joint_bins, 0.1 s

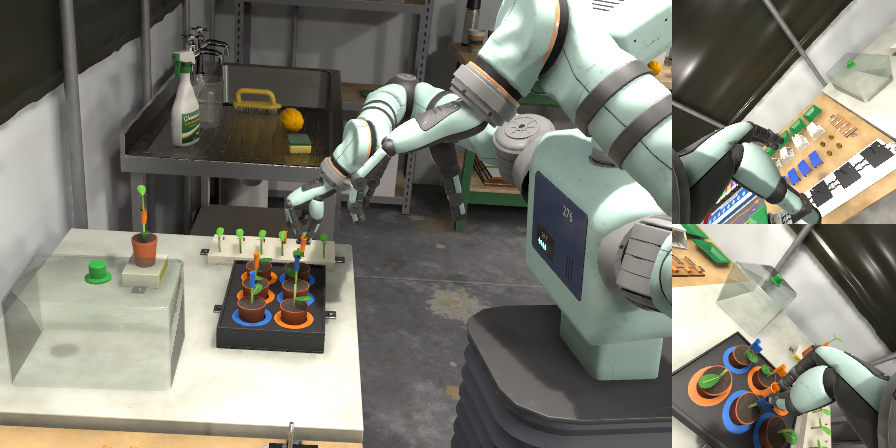R joints 74 79 -61 134 87 -99 115, 453 -230 158, 0 0 -100, 99 -17 0, 0, tips 13 31 105, 14 43 105, 6 37 55. L joints 111 97 -56 113 139 -116 84, 410 303 433, 0 0 -100, -100 0 0, 81, tips 13 10 103, 18 -89 104, 3 -90 105. Torso joints 242. Base. Camera 584 955 704, -14 -91 -40, -99 13 7

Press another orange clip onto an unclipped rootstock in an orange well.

132 114 122 123 126 119 140 2 128 128 128 128 128 128 128 128 128 128 128 128 128 128 128 128 255 128 128 128 128 128 128 128 128 128 128 128 128 128
